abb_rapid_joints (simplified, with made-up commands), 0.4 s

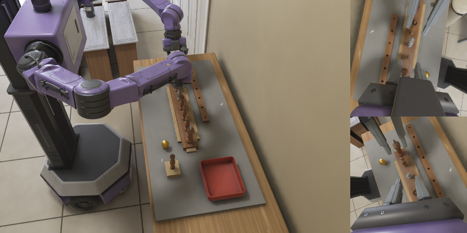R joints 106 46 66 98 105 63 -63, 535 -109 152, 4 50 -86, 100 -9 0, 35. L joints 86 33 91 95 77 74 136, 526 2 149, 6 -47 -88, -99 -13 0, 36. Torso joints 638. Base. Camera 487 -1022 988, 2 66 -75, 100 -3 0
T_ROB_R: MoveAbsJ [106.2,46.1,66.1,97.6,104.6,63.1,-63.2], v10, fine, tool0;
T_ROB_R: g_MoveTo 34.9;
T_ROB_L: MoveAbsJ [86.2,33.4,91.3,95.1,76.7,74.3,136.0], v10, fine, tool0;
T_ROB_L: g_MoveTo 35.6;
Set_torso [638.5];
Set_base [0.0,0.0,0.0];

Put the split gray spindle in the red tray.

T_ROB_R: MoveAbsJ [101.4,41.8,65.5,95.4,103.6,57.5,-60.8], v100, fine, tool0;
T_ROB_L: MoveAbsJ [82.5,29.1,89.5,91.4,74.7,70.0,137.7], v100, fine, tool0;
